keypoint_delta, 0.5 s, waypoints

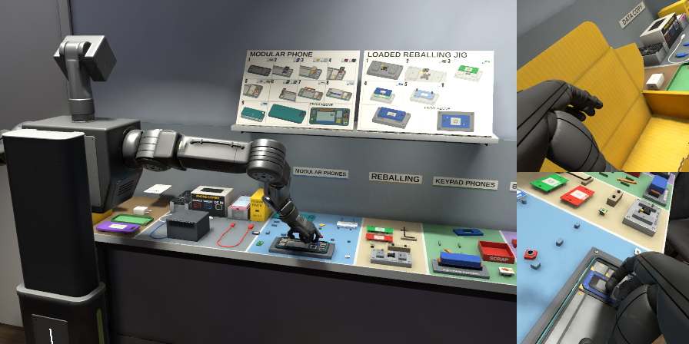R 150 632 1444, -1 92 39, 96 11 -25, 39, tips 13 4 96, 13 74 97, 5 37 63, -8 33 56, -18 33 50. L -786 496 1725, 33 94 5, -72 29 -63, 81, tips 13 10 103, 18 -89 104, 3 -89 105, -11 -90 102, -24 -88 86. Base. Camera 667, 0 26 96, 100 0 0

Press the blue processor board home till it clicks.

R502514502496500501504500499t499500499i500500500m500501500l501500500 L500500499500500501500500501 B500500500
